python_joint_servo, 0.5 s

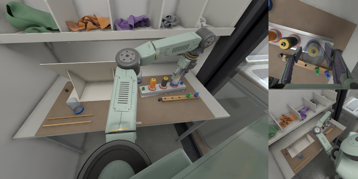R joints 19 108 85 79 83 100 -100, 551 -499 927, 17 1 -99, 3 -100 0, 64. Torso joints 578. Base. Head -24 47. Camera 229 -33 1308, 62 -28 -73, -41 -91 0
arm.servo_j([0.335, 1.880, 1.486, 1.378, 1.451, 1.745, -1.749])
arm.gripper.move(0.064)
torso.move(0.578)
base.move(0.000, 0.000, 0.000)
head.move(-0.421, 0.821)

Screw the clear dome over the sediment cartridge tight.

arm.servo_j([0.339, 1.840, 1.439, 1.264, 1.352, 1.775, -1.671])
